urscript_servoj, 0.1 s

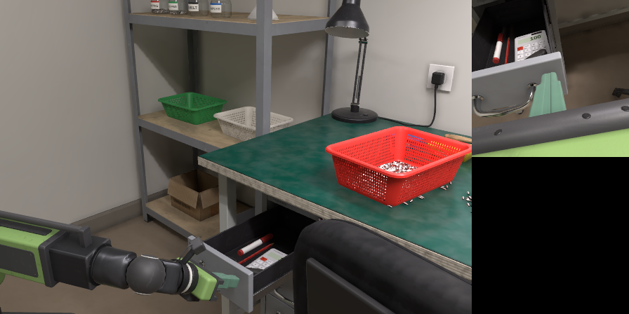R joints 109 69 57 -68 -76, 18 -714 86, 61 -61 -51, -71 -71 0, 0. Torso joints 212. Camera -849 -755 730, 93 3 -36, 3 -100 -1
servoj([1.8965, 0.069, 0.9899, -1.1811, -1.3228])
rq_move(255)
set_torso([0.212])

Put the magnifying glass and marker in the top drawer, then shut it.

servoj([1.8950, 0.070, 0.9827, -1.1818, -1.3194])
rq_move(254)
set_torso([0.184])
